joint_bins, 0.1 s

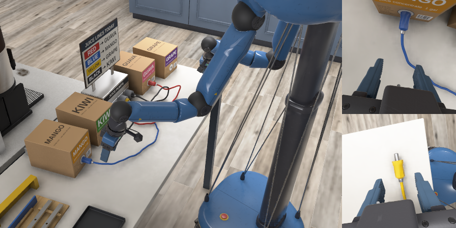R joints -31 0 105 -19 -110 101, 403 -104 61, 8 -32 -95, -97 -24 0, 56. L joints 65 22 86 12 -96 -44, 343 678 115, 28 10 -96, 32 -95 0, 56. Torso joints 780. Base. Camera -500 1380 1133, 49 -62 -61, -78 -63 2

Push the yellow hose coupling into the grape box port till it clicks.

130 126 124 128 134 128 152 128 128 128 128 128 128 152 128 128 128 128
